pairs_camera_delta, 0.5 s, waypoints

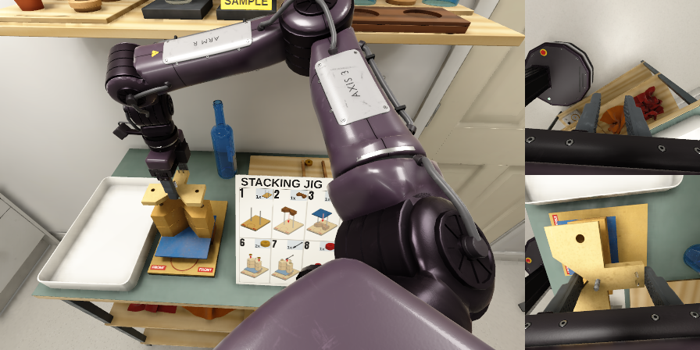R -210 15 601, 0 69 72, 5 -72 69, 79. L -432 359 320, 0 69 72, -75 -48 45, 30. Base. Head -49 46. Camera 1513, 0 -69 -72

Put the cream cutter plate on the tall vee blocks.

R: position x=+0 y=+3 z=+3 rotation rx=-0.1 ry=-0.2 rz=+0.2 grip=-11 | L: position x=+2 y=-1 z=+1 rotation rx=-0.4 ry=+0.1 rz=-0.1 | base forward=+0 left=+0 turn_left=+0.0
